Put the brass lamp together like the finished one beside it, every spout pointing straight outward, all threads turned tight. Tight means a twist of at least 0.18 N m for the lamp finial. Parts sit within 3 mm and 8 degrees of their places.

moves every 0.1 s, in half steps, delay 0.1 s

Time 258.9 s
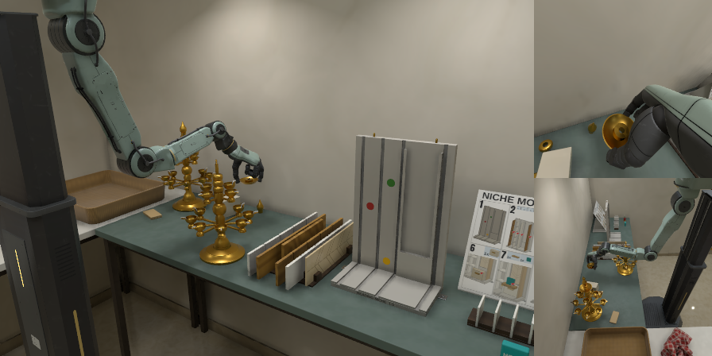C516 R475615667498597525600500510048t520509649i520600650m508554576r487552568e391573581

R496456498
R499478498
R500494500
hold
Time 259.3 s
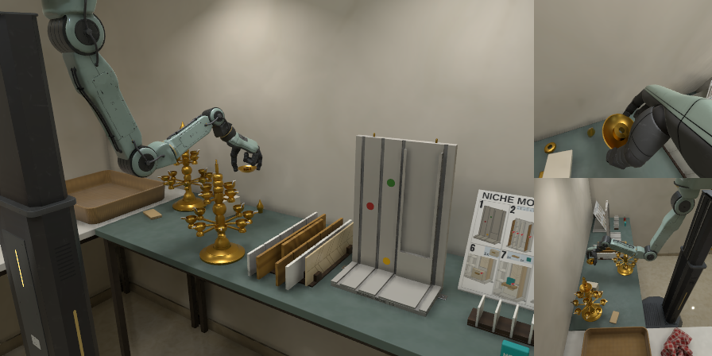C516 R474604667497597525599500512048t520509649i520600650m508554576r487552568e392573581

hold
B499500500
B493500500
B480500500
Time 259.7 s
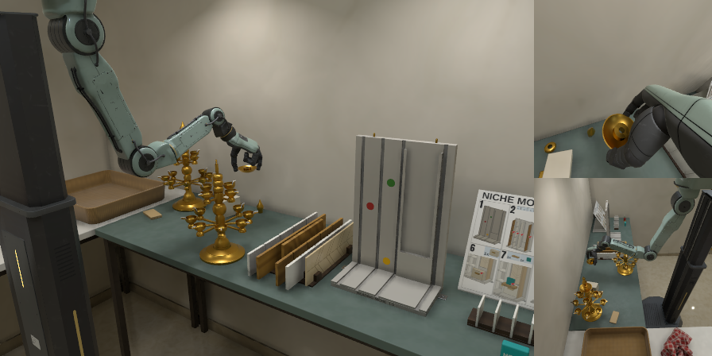C516 R474604666497597525599500512048t520509649i520600650m508554576r487552568e392573581

B467500500
B457500500
B451500500
B449500500
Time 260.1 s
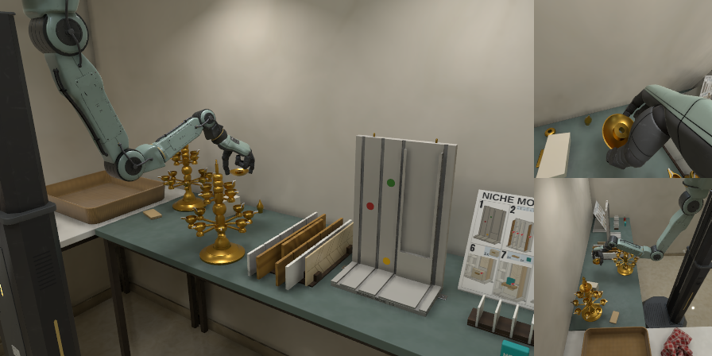C516 R464604654497597525599500512048t520509649i520600650m508554576r487552568e384573571

B453500500
B461500500
B472500500
B485500500
